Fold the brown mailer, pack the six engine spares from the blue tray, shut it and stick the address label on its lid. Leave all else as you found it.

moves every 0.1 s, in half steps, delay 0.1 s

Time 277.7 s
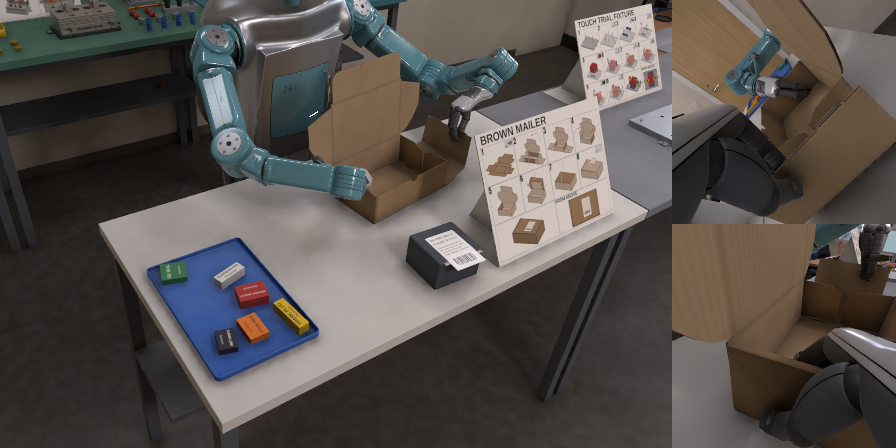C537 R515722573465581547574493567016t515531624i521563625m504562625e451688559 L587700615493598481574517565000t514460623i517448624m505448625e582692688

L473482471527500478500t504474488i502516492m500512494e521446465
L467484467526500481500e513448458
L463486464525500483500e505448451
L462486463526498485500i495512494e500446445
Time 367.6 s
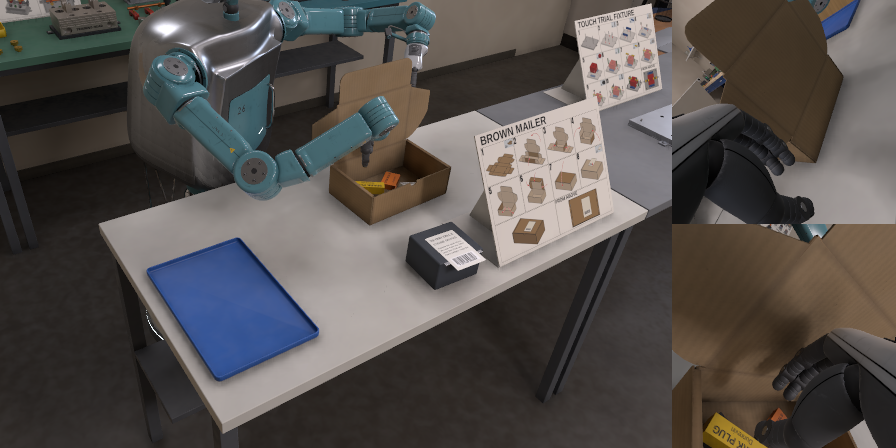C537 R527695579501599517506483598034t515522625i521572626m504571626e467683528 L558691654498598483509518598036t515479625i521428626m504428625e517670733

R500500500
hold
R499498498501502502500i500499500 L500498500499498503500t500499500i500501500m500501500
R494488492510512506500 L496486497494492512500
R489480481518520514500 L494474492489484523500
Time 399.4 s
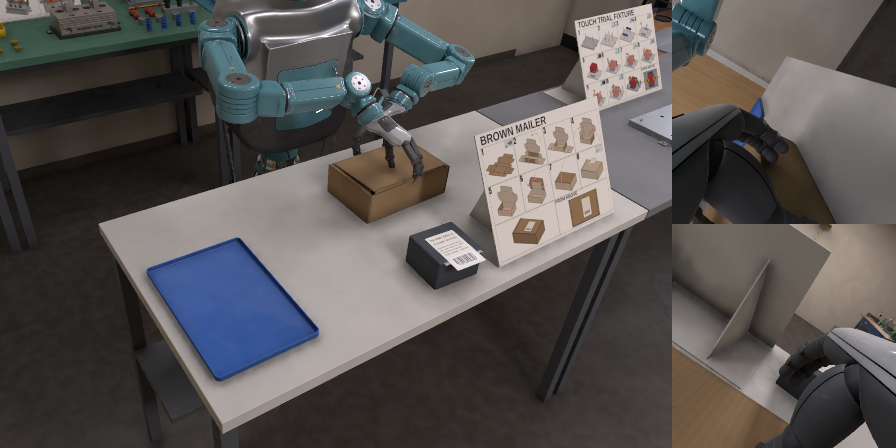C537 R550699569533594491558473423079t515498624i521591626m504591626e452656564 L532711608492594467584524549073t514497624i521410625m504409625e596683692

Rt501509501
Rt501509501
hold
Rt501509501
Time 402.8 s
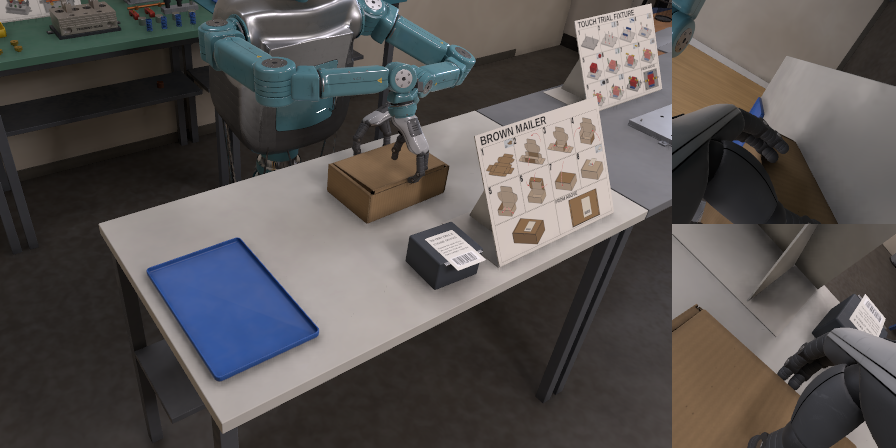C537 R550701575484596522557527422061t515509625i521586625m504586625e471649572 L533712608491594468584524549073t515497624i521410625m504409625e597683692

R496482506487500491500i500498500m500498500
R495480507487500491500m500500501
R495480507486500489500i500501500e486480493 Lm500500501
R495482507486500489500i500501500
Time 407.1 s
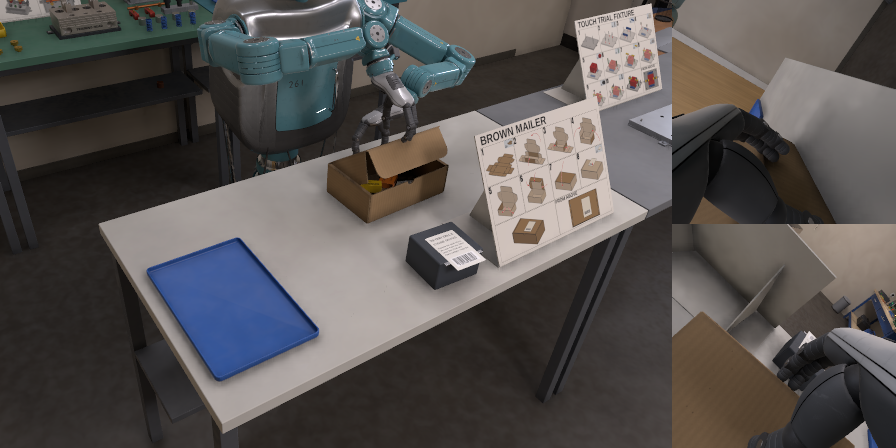C537 R544681584504600494559493420060t515509625i521584625m504585625e463636570 L532712608491594468584524548071t516495625i521410625m505409625e596683692

R480486527493500495500e495478504 Lt498503499
R481490525493500495500e498482505
R486498518m501492500 Lm498501500
Rm501491500 Lt497502500
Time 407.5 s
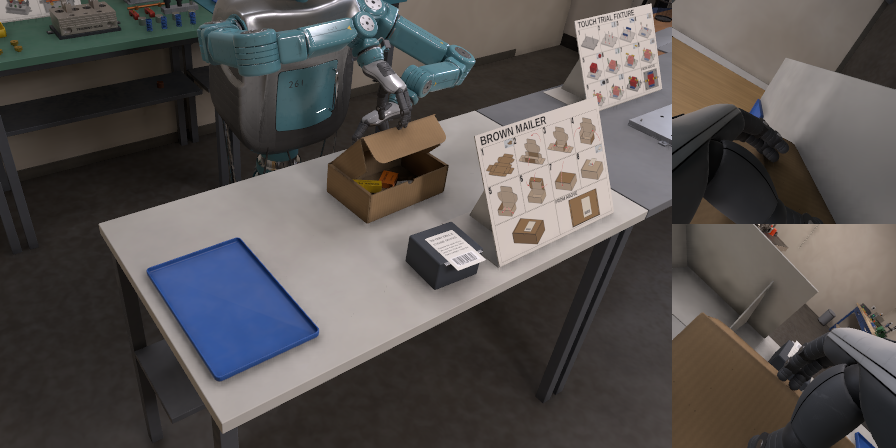C537 R541676589510599486558483421061t515509625i521585625m503586625e462632571 L532712608491594468584525548073t516497624i521409625m505409625e596683692

Lm497501500
Ri499496501
R499506503t500498500i499498501m500492499
R504488494501498502500
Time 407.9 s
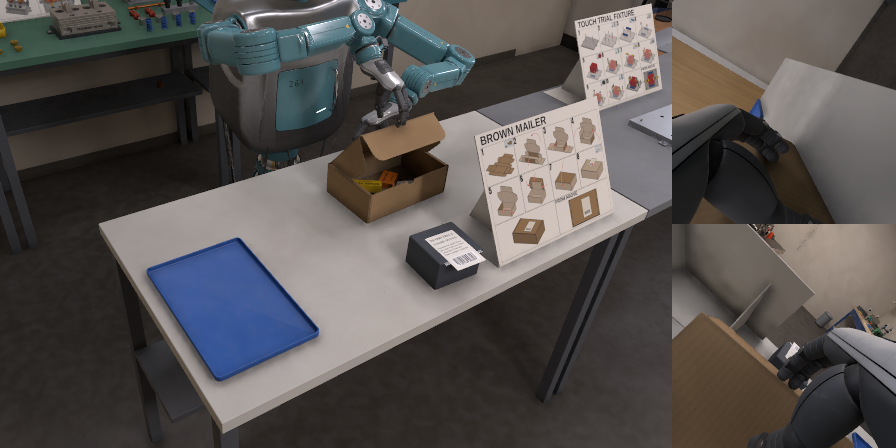C537 R540676589511598486558482421062t515509625i521585626m504587626e462632571 L532712608491594468584524548073t516497624i521409625m504409625e596683692

R506470484501494502500i500498500
R500464473503486501500i500500499m500496500
R489470468502478499500i500503500m500505501 Lt501499500m500501500
R481476465499470498500i500503500m500507501
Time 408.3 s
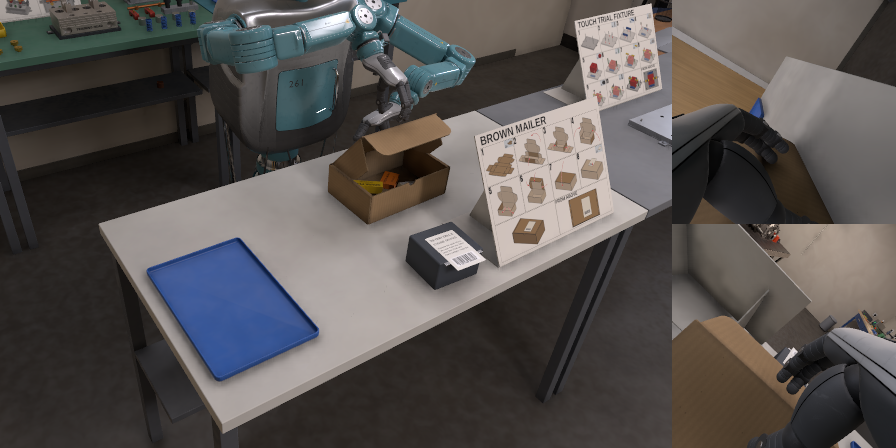C537 R541670585511599487564484425059t515508625i521584626m504579625e456631569 L533712608491594467584524548074t514498624i521409625m503409625e596683692

R476480465500466500500m500506500
R475480461502462499500 Lm501500500
R472480460501462497500
R472480460499462498500e427512486
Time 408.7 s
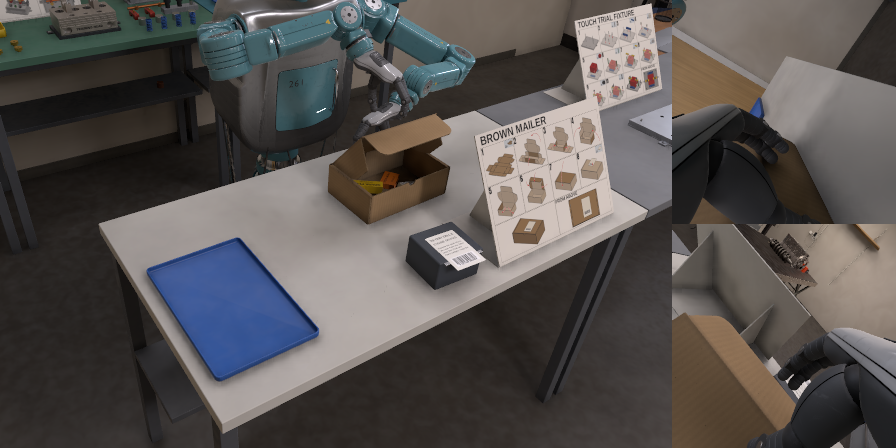C537 R535665577514599491581483444064t515508625i521586626m504586625e441635564 L533712608491594467584524548073t515497624i521409625m503409625e596683692

R473482462499460498500
R475482461499460498500
R474486459499462498500
R474494459500462500500
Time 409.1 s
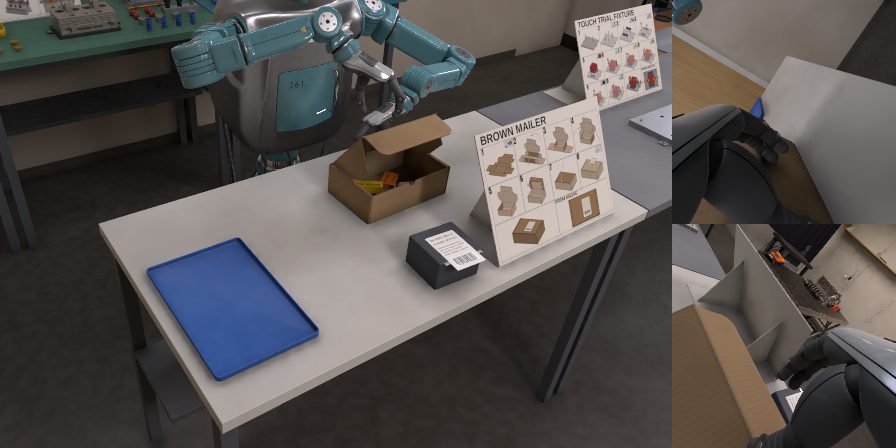C537 R530662570517598494593482467064t515508625i521586626m504586625e431637562 L533712607492594467584524549073t515497624i521409625m504409625e597683692

R477502458500462500500
R478512455499460498500
R479522452499460498500
R480528450500460500500
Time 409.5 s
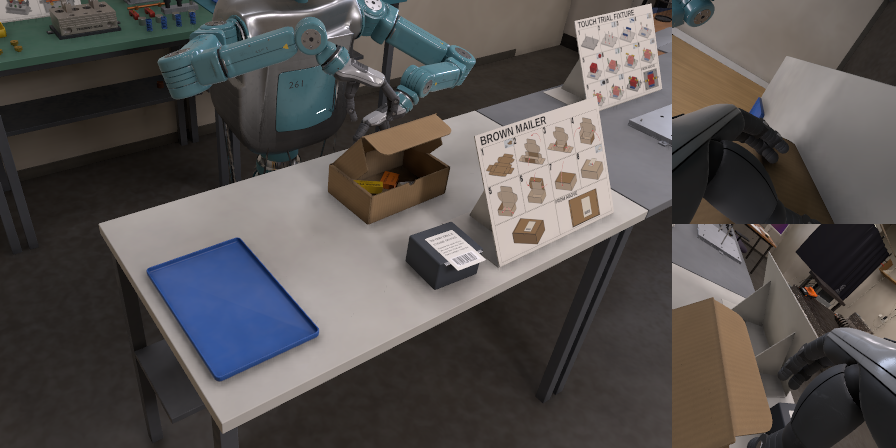C537 R525662560519598500598481498064t515508625i521586626m504586625e424645561 L533712607492594467584524549073t515497624i521409625m504409625e597683692

R482532449500460500500
R483534451499460498500
R483534451499462498500
R483532451498462501500
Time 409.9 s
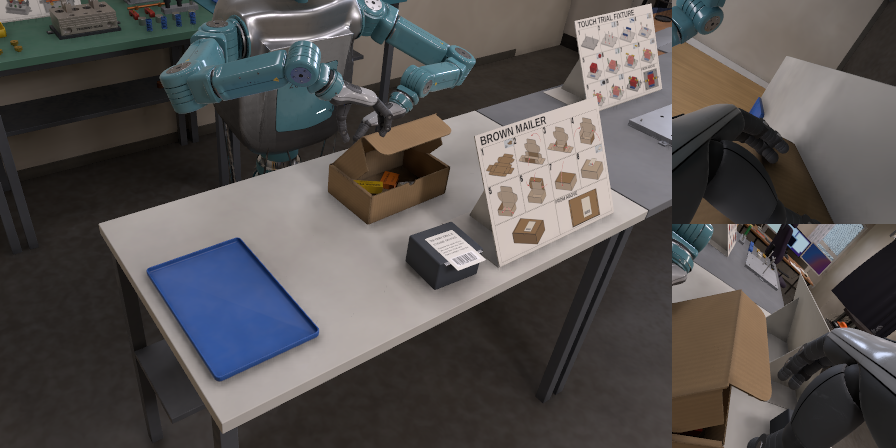C537 R521669550520598506594479527064t515508625i521586626m504586625e428652561 L532712607492594467584524549073t515497624i521409625m504409625e597683692

R483532451498460501500
R483534451497460499500
R485532454497464499500
R491520471498478501500
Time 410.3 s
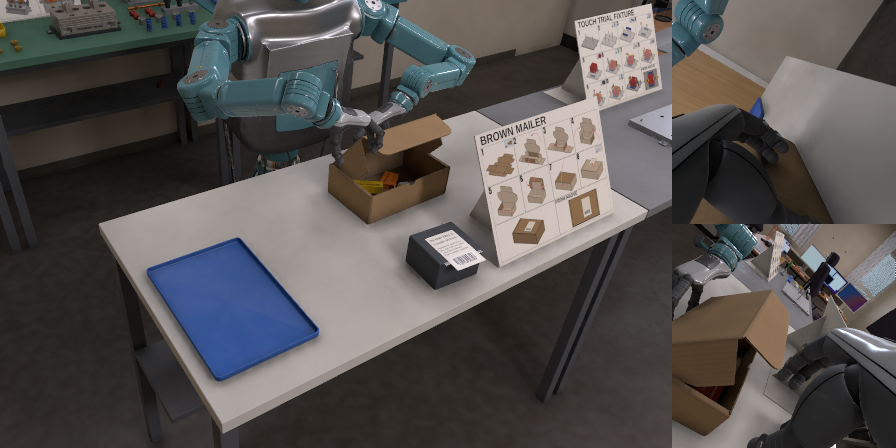C537 R517676539518598511582479553064t515508625i521586626m504586625e440654561 L532712607492594467584524549073t515497624i521409625m504409625e597683692

hold
hold
hold
R500500500500500500500
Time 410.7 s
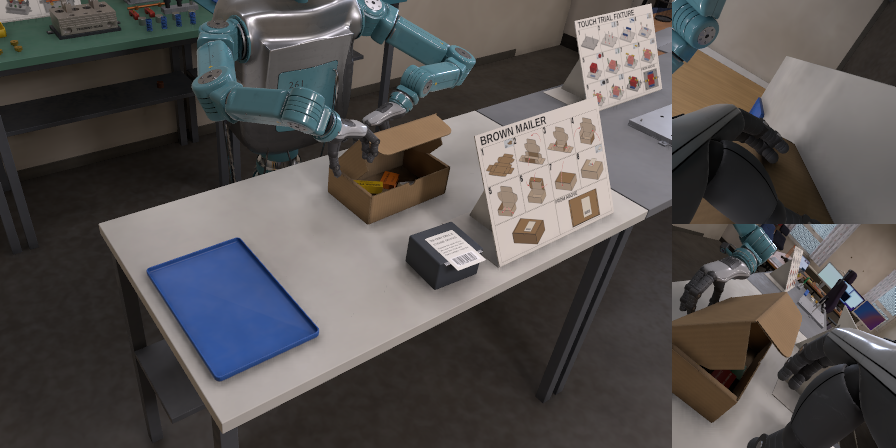C537 R516678537517598512579479558064t515508625i521586626m504586625e442653561 L532712607492594467584524549073t515497624i521409625m504409625e597683692

R497500499 L499500498500502500500 B500499501
R493500499500502500500 L497500499 B500499503
R490500498 L495500498 B501499505
R488500499500504500500e479496499 L494500496500502500500 B501499506
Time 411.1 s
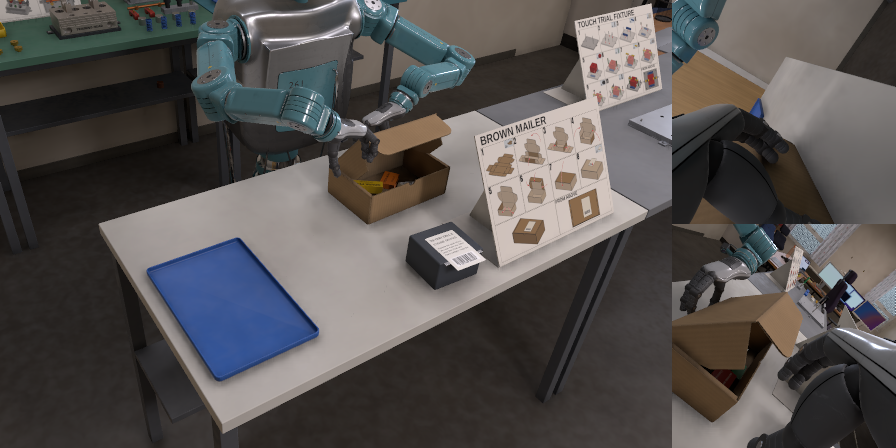C537 R516678537517598512579479558064t515508625i521586626m504586625e442654561 L532712607491594467584524548073t515497624i521409625m504409625e596683692

R484500499 L491500495500504500500 B501498508
R477500498500504500500 L488500494500504500500 B502498510
R474500497500506500500 L488502494500506500500 B502498511
R473500495500506500500 L488502493500506500500 B502497513
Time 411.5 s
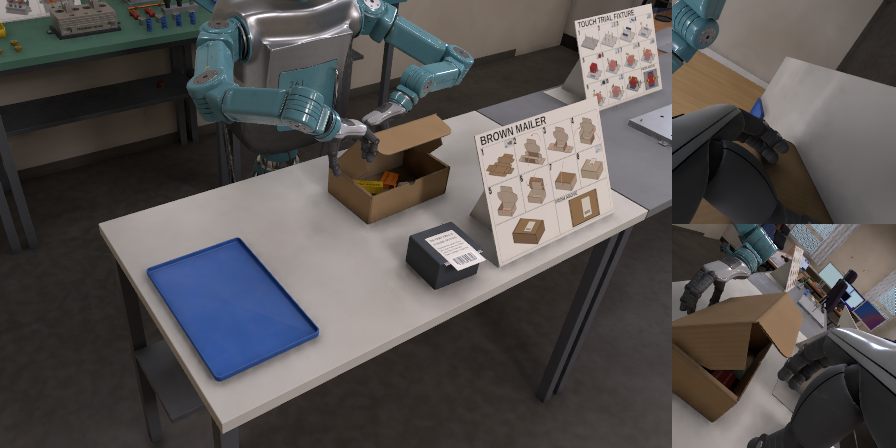C537 R516678537517598512579479558064t515508625i521586626m504586625e439654558 L532712607492594467584524548073t515497624i521409625m504409625e595683692

R470500497500506500500 L484500494500506500500 B502497515
R465500497500506500500 L483498493500506500500 B502497516
R465500497500506500500 L483500493500506500500 B503497517
R461500497500508500500 L480500492500508500500 B503496518
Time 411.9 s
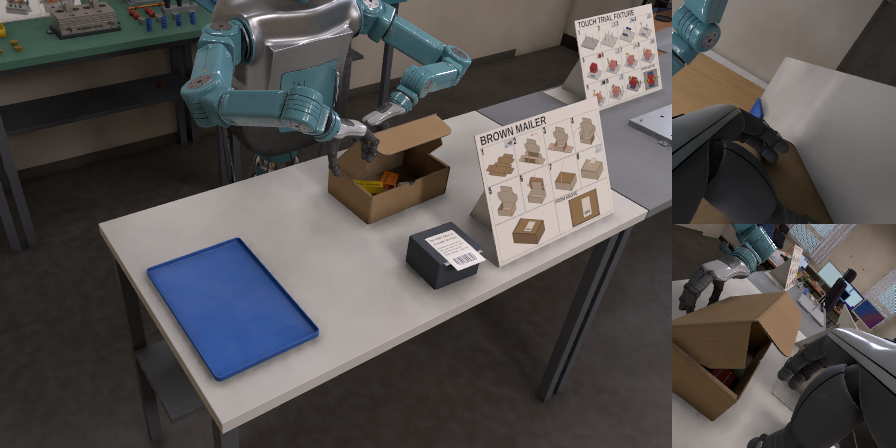C537 R516678537517598512579480558064t515508625i521586626m504586625e437655555 L532712607491594467584524548073t515497624i521409625m504409625e593684693

R458500496502508499500 L480500490500510500500 B503496520
R455500495502508499500 L478500491500508500500 B503496521
R456500497500508500500 L478500491500508500500 B503495521
R454500496500510500500 L477500489500510500500 B503495522
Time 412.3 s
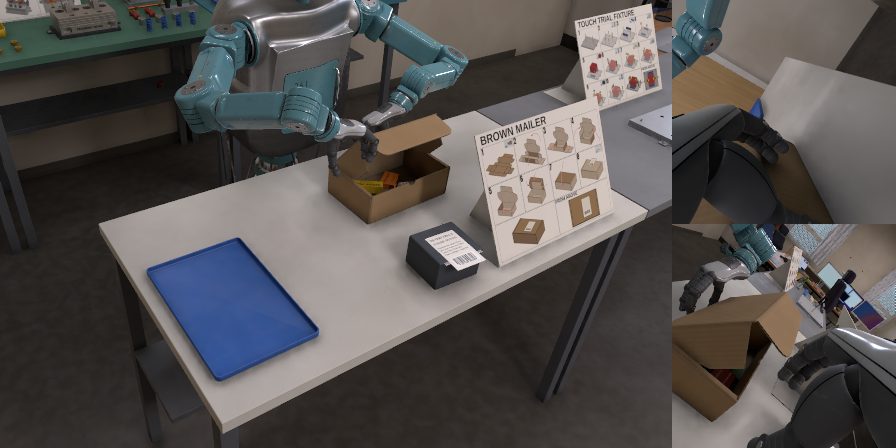C537 R516678537517598512579479558064t515508625i521586626m504586625e435656552 L532712607491594467584524548073t515497624i521409625m504409625e591684694

R451500495501510502500 L474500488500510500500 B503495523
R452500496501510502500 L477500489500510500500 B504496523
R452500496500510500500 L478500491500510500500 B504496523
R451502495500510500500 L475500490500510500500 B504495524
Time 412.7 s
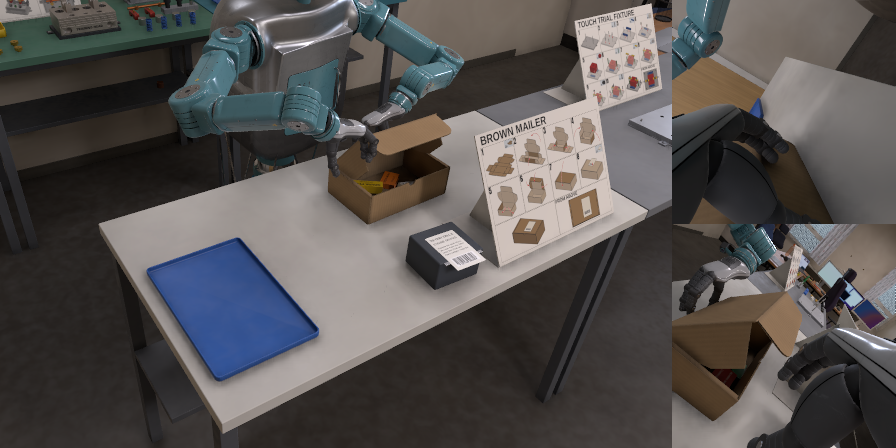C537 R515678537517598512579480557064t515508625i521586626m504586625e431657547 L532712607491594468584524548073t515497624i521409625m504409625e588685695

R449500496500510500500e444492509 L474500488500510500500 B503495524
R451500495500508500500 L474500488500510500500e495496476 B503495523
R452500496500508500500 L477500489500510500500 B504495523
R454500496502510499500 L477498489500508500500 B504495523
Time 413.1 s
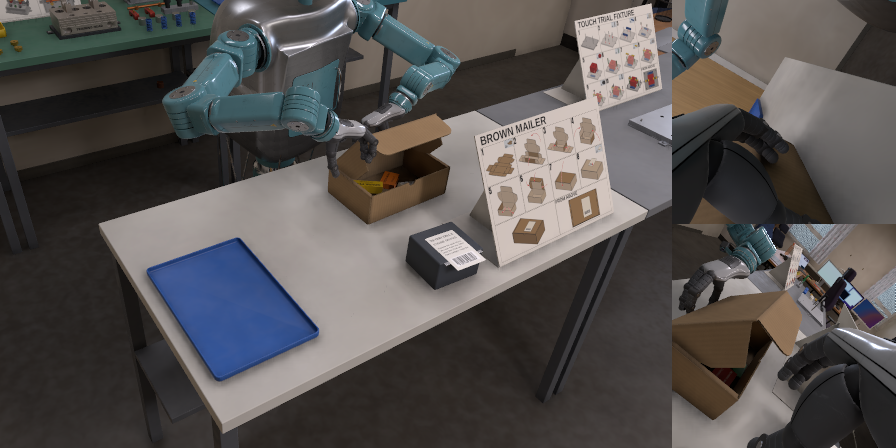C537 R515678536517598511579480558064t515508625i521586626m504586625e429656544 L532712607491594468585524548073t515497624i521409625m504409625e585685696

R455500495502510499500 L477500489500508500500 B503496522
R454500497500508500500 L478500491500508500500 B503496521
R456500497500508500500 L479500492500508500500 B503496520
R460500495501508502500 L480500492500508500500 B503496520
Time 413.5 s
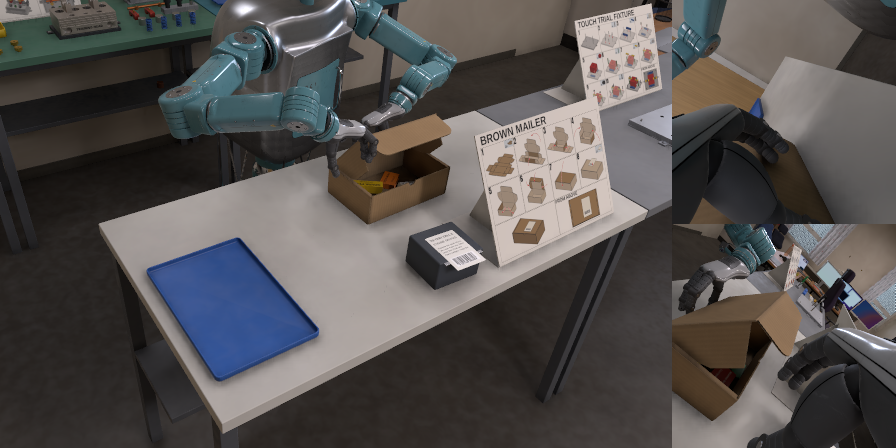C537 R515678537517598512579479557064t515508625i521586626m504586625e428655542 L532712607492594468584524548073t515497624i521409625m504409625e583685697

R463500496501508502500 L480500492500508500500 B503496519
R463500498500506500500 L483500493500508500500 B503496517
R465500497500506500500 L483500493500508500500 B502497515
R470500497500506500500 L485500492500506500500 B502497514
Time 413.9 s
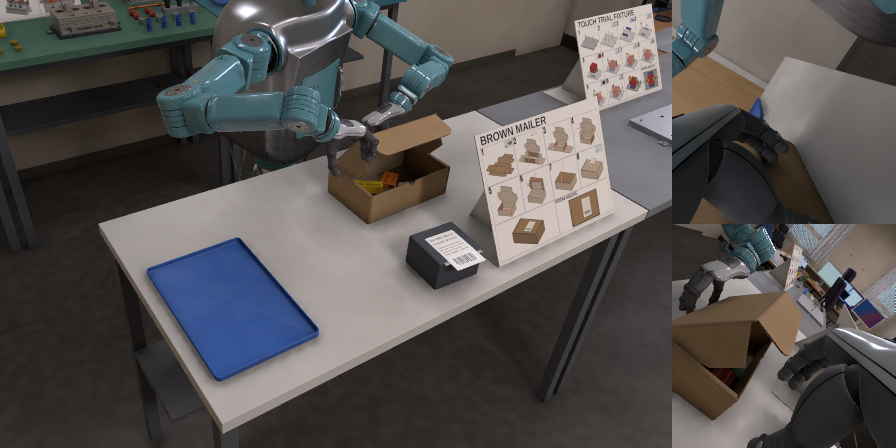C537 R515678536517598512579479558064t515508625i521586626m504586625e427653541 L532712607491594468584524548073t515497624i521409625m504409625e581685697

R472500498500506500500 L486500493500504500500 B502497513
R477500498500504500500 L488500494500504500500 B502498512
R481500498500504500500 L491500495500504500500 B501498510
R484500499 L492500497500504500500 B501499508
